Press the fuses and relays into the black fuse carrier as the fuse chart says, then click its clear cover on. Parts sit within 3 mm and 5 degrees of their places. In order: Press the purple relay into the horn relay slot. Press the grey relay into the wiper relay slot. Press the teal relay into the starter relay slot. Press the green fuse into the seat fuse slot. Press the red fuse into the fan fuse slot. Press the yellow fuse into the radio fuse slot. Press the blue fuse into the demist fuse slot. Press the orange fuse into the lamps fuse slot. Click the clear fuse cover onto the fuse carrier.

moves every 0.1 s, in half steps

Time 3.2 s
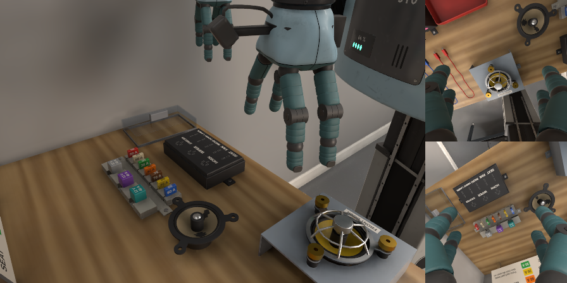C531 R502537402501600500515500401095t519445632i519556632m481556632r481444632e520493476 L523541325500600500477500597112t519566631i519434631m481434631r481566631e571497266

R448534487500572500500t500510499i500490499m500490499r500510499
R433542485500584500500t500511500i500490500m500490500r500510500
R426550482500590502500t500511500i500489500m500489500r500511500e481504470
R420554482500592502500t500512500i500489500m500489500r500511500
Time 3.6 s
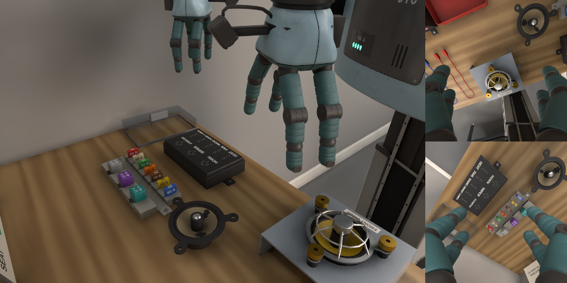C531 R493542400502600500478501402075t519455631i519547631m481547631r481453631e517494472 L523541325500600500477500597112t519566631i519434631m481434631r481566631e571497266

R419558480500592502500t500511500i500489500m500489500r500511500
R419560480499592502500t500512500i500489500m500489500r500511500
R420562482499594502500t500512500i500489500m500489500r500511500
R422566481499594502500t500505500i500489500m500489500r500511500e475520452
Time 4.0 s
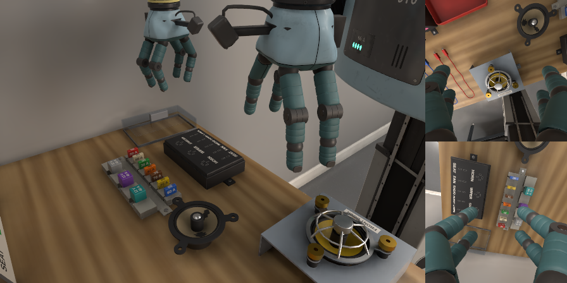C531 R479553397502600500430501428046t519471631i519533632m481533632r481467632e513496466 L523541325500600500477500597112t519566631i519434631m481434631r481566631e571497266

R424568483500594502500t500505500i500495500m500495500r500505500e476520450
R426570482500594502500i500495500m500495500r500505500e478522448
R428574484501594504500t500509498i500489497m500489497r500511497e477528446
R433578485501594504500t500501499i500498499m500498499r500502499e480534447
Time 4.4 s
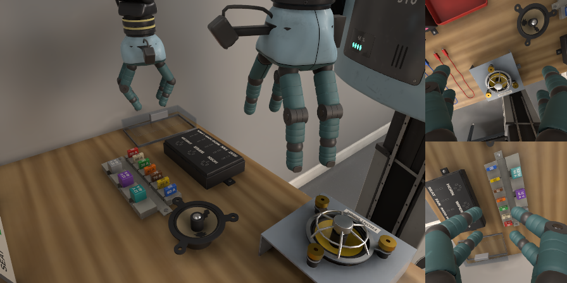C531 R467564394502600500404502471031t519477631i519524631m481524631r481476631e510499458 L523541324500600500477500597112t519566631i519434631m481434631r481566631e571497266

R437580486501594504500t500499500i500499500m500499500r500501500e479540443
R443584486499594502500i500503501m500503501r500497501e481542445
R450588487499594502500
R457594490499594502500
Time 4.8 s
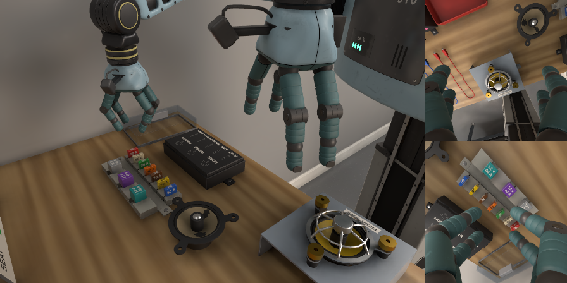C531 R458577392501600500402501520035t519474631i519526631m481526631r481474631e507505450 L523541324500600500477500597112t519566631i519434631m481434631r481566631e571497266

R465594492501594504500
R476588495501594504500
R485576497500590502500
R494560499499580502500e497528478
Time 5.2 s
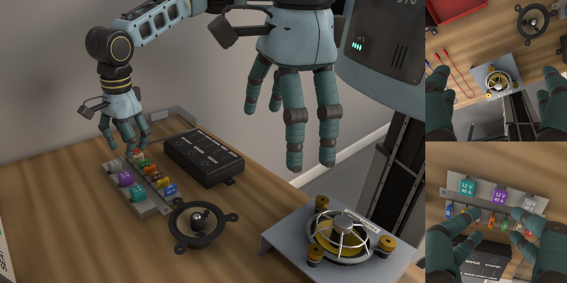C531 R454590390501600500423501564036t519474631i519526631m481526631r481474631e505513443 L523541324500600500477500597112t519566631i519434631m481434631r481566631e571497266

R498544500499564502500
R502526501499540502500
R502512501500522502500
R502504501
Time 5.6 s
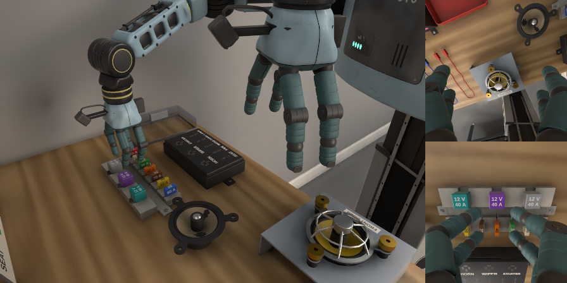C531 R454595390500600500439500579036t519474631i519526631m481526631r481474631e505515442 L523541324500600500477500597112t519566631i519434631m481434631r481566631e571497266

hold
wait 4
R505498503
hold
hold
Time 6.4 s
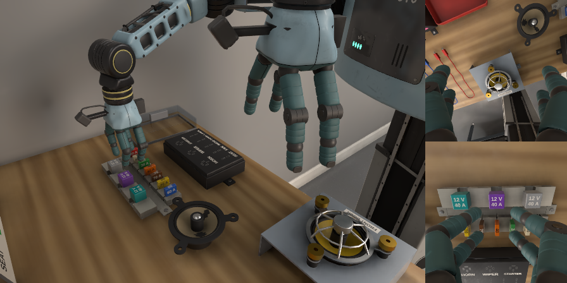C531 R454595391500600500440500580036t519474631i519526631m481526631r481474631e505515442 L523541324500600500477500597112t519566631i519434631m481434631r481566631e571497266

hold
hold
R505510503
R505526505
R506548507
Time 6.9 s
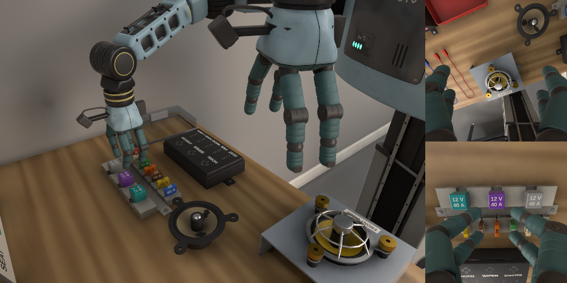C531 R454597391500600500440500580036t519474631i519526631m481526631r481474631e505515442 L523541324500600500477500597112t519566631i519434631m481434631r481566631e571497266

R505564505498498500500
R505566503
R505562503
R504546501
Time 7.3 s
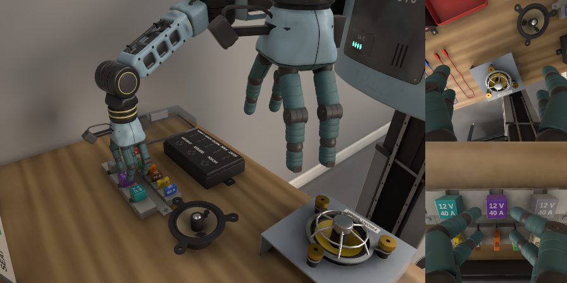C531 R454607391500600500439500579036t519474631i519526631m481526631r481474631e506521441 L523541324500600500477500597112t519566631i519434631m481434631r481566631e571497266

R502532501
hold
hold
R502502501
